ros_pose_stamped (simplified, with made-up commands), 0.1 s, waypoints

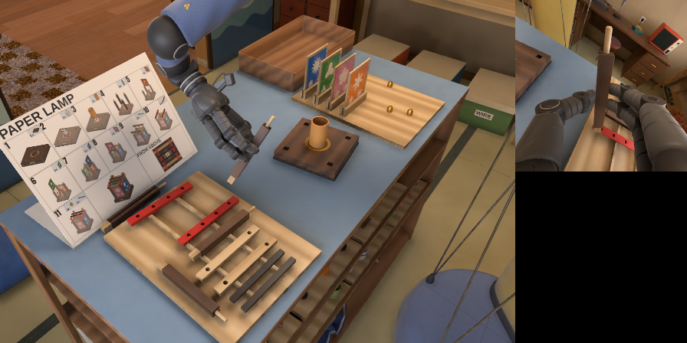R 815 -81 164, -62 56 -55, 40 83 39, 13, tips 0 -18 176, 15 18 178, -15 17 178. Base. Camera 851 687 797, -5 -73 -68, -100 7 0
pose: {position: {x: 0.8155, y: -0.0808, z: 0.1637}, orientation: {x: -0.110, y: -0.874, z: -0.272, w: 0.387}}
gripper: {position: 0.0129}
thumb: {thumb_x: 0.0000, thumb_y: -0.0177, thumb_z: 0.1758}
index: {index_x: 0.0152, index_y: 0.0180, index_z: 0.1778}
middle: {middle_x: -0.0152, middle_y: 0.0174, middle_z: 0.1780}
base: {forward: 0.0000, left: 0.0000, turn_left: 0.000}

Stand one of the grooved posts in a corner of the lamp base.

pose: {position: {x: 0.8011, y: -0.0900, z: 0.1631}, orientation: {x: -0.135, y: -0.856, z: -0.265, w: 0.424}}
gripper: {position: 0.0000}
thumb: {thumb_x: 0.0000, thumb_y: 0.0120, thumb_z: 0.1606}
index: {index_x: 0.0152, index_y: -0.0051, index_z: 0.1678}
middle: {middle_x: -0.0152, middle_y: -0.0068, middle_z: 0.1668}
